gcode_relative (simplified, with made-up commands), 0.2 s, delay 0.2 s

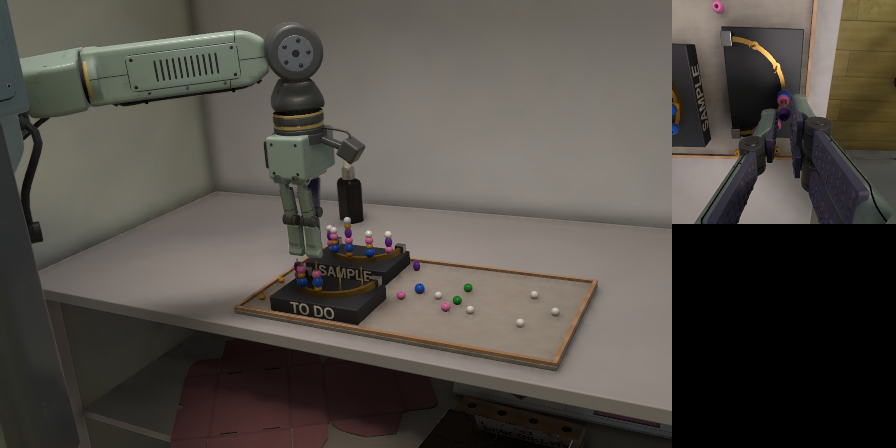R 702 -97 110, 0 1 -100, -98 19 0, 11. Base. Camera -147 -409 431, 90 29 -32, 28 -96 -8

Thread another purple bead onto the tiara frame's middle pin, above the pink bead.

G91 G1 X-0.1 Y0.2 Z-10.3 A0.0 B0.0 C0.0 S8.6
